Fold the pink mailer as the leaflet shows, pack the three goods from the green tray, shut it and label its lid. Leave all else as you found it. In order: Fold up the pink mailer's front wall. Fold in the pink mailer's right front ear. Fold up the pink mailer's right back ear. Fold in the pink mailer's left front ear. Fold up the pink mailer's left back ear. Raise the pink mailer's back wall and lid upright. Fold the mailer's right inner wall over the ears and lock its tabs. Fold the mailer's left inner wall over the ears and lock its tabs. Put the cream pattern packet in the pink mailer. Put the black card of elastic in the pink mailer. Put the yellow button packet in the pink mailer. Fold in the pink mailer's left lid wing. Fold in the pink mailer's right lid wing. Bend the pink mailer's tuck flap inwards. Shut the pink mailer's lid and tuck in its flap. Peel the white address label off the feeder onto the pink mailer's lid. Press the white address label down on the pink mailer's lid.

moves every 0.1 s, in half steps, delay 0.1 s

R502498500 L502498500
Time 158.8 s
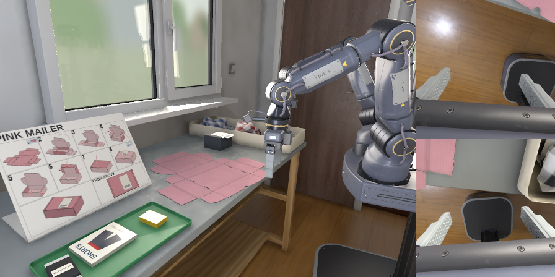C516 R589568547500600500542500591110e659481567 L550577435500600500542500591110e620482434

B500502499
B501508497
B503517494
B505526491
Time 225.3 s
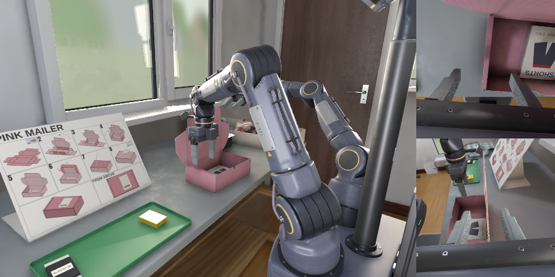C516 R521545537441541430423500564046e608528519 L494583467500600500565500576076e526501401

L429502396500502500500
L431504398498504500500
L429506398
L427508396500502500500
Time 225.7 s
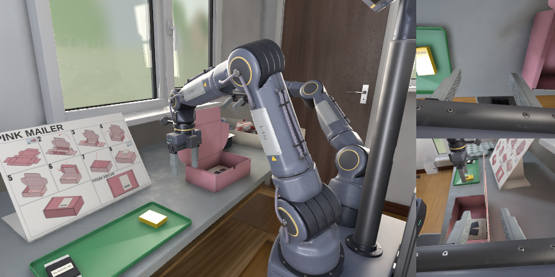C516 R521545537441541430423500564046e608528519 L479584445500600500567500574076e524500387

L429510398500504500500
L428510400
L428508400500502502500
L429508398500502502500
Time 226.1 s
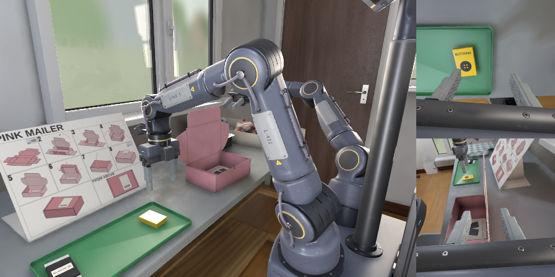C516 R521545537441541430423500564046e608528519 L463586424501600500569499573076e522500379

L429508396500504500500
L427508396
L427510396500502502500
L429510398500504502500e462520505
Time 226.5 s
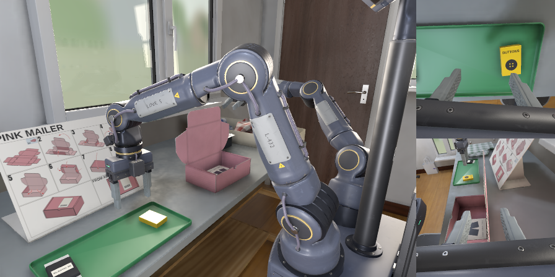C516 R521545537441541430423500564046e608528519 L448588402501600501570499571076e518502376

L428508400
L428510402
L428518400500502500500
L431526407500504500500
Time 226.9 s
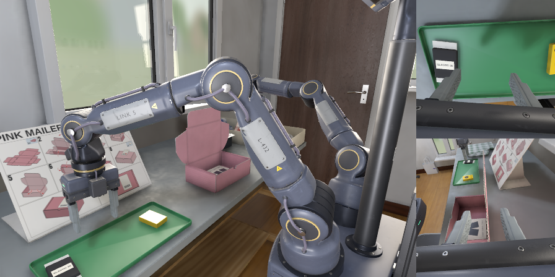C516 R521545537441541430423500564046e608528519 L432590381500600501571499570076e509507376

L442530423
L453530441
L476518469
hold
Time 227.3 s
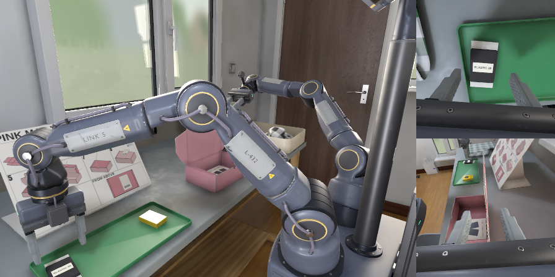C516 R521545536441541430423500564046e608528519 L421597366501600501572499569076e496518374

hold
hold
hold
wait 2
L504496503
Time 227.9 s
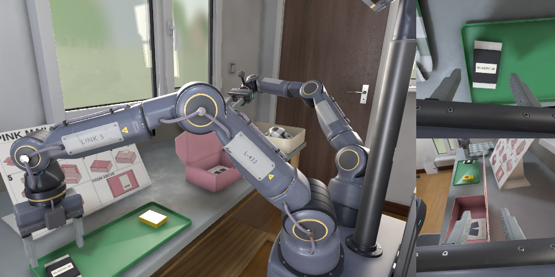C516 R521545536441541430423500564046e608528519 L420597365500600500572499569076e496518374

hold
hold
hold
L499512506500500502490
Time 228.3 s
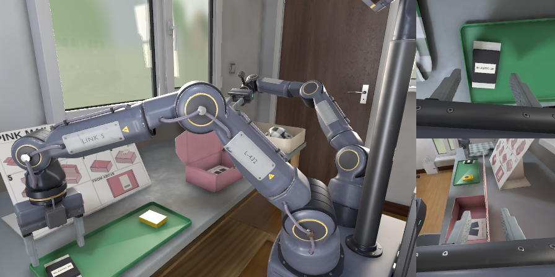C516 R521545537441541430423500564046e608528519 L421597366500600500572499569076e496518374

L495528513
L493544517
L493550515
L496542509
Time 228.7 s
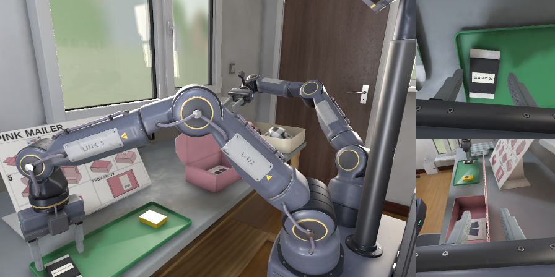C516 R521545537441541430423500564046e608528519 L419604368500600500572500569066e494520375

L499528504
L500514500
hold
hold
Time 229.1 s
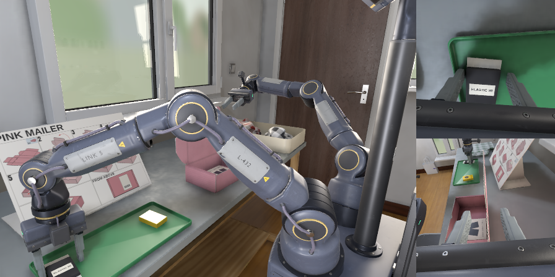C516 R521545536441541430423500564046e608528519 L418609369500600500572500569066e492523376

L502498498500500500482
hold
hold
hold
L502498500
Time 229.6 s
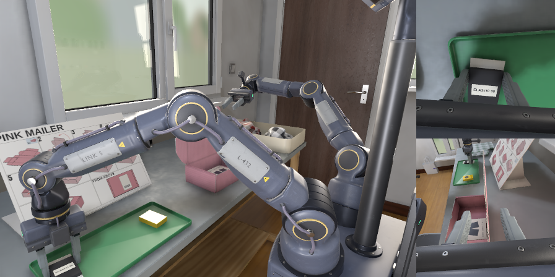C516 R521545537441541430423500564046e608528519 L419609369500600500572500569051e492523376

hold
L502498500500500500496
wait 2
L502474500
L505448505
L521426527
L538424553
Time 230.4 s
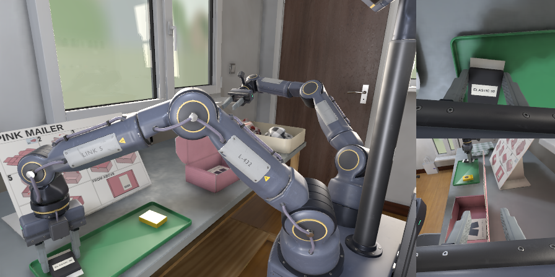C516 R521545536441541430423500564046e608528519 L419604370500600500572500569051e493521376

L555438581500498500500
L567464595500496500500
L571476602500496500500
L574478607500496498500
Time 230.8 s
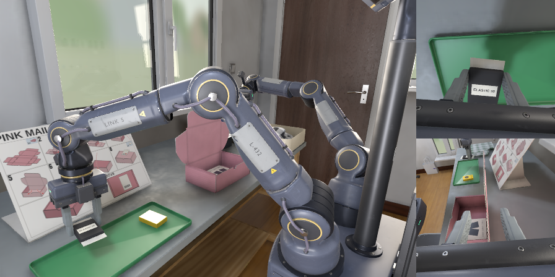C516 R521545537441541430423500564046e608528519 L429592385499600500571500570051e504511378

L573478604500496498500
L572478606500496500500
L571478602500496500500
L572478600
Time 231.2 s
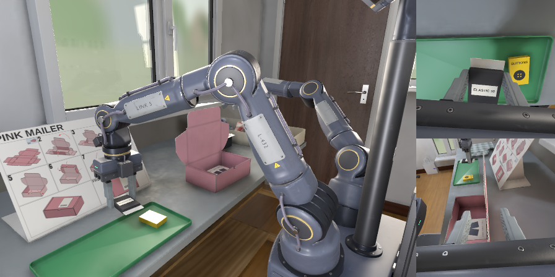C516 R521545537441541430423500564046e608528519 L444588408499600500569501572051e514504381

L573478604500496498500
L573480604
L575488605500496500500
L573492602502496500500e518496542
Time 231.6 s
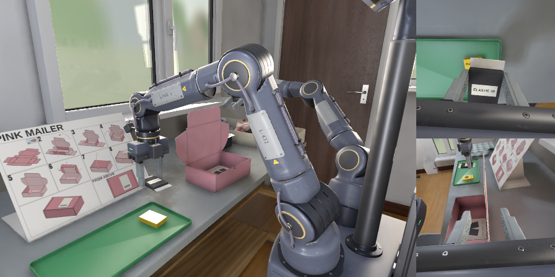C516 R521545537441541430423500564046e608528519 L459584430500600499567501574051e519501385

L574498601502496500500
L576502601500496500500
L576502601
L577502603
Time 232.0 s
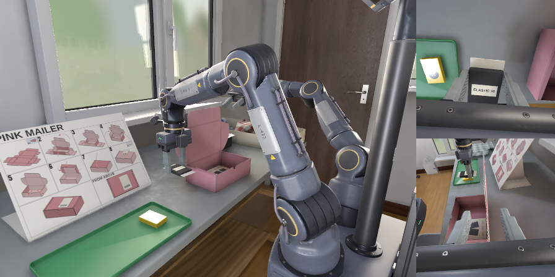C516 R521545537441541430423500564046e608528519 L474583451499600499565501576051e523501394

L574502599
L574502601502500498500
L574502601
L577504601
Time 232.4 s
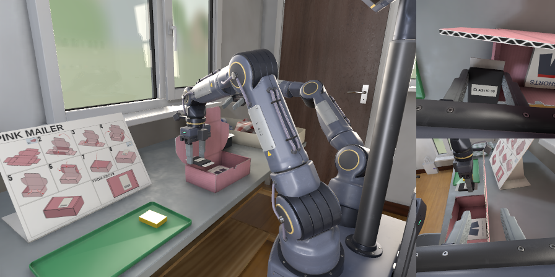C516 R521545537441541430423500564046e608528519 L490584474500600499565501576051e526503407

L577508601
L574514597
L562520578
L550524557
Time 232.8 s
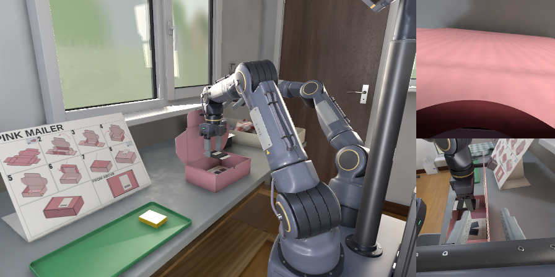C516 R521545537441541430423500564046e608528519 L506586495500600499565500576051e531509423

L527516530
hold
hold
hold
